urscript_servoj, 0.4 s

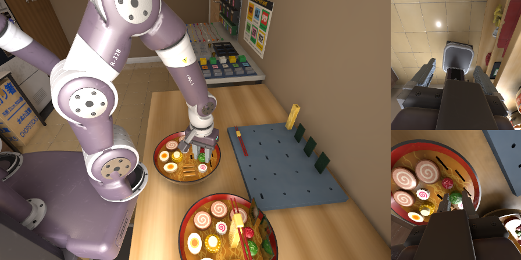R joints 52 2 26 129 2 21 -36, 218 -388 92, 2 -1 -100, -32 -95 0, 30. L joints -21 1 36 111 0 33 21, 341 78 104, 0 0 -100, 0 -100 0, 94. Torso joints 647. Base. Camera -208 -423 594, 74 10 -67, 10 -99 -3
servoj([0.9128, 0.0399, 0.4558, 2.2544, 0.0399, 0.3690, -0.6232]) # right
rq_move(173) # right
servoj([-0.3743, 0.0182, 0.6210, 1.9290, 0.0017, 0.5730, 0.3724]) # left
rq_move(0) # left
set_torso([0.647])
set_base([0.000, 0.000, 0.0000])

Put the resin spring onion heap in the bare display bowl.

servoj([0.9112, 0.0620, 0.4778, 2.2499, 0.0437, 0.3295, -0.6270]) # right
rq_move(255) # right
set_base([0.000, 0.000, 0.0001])
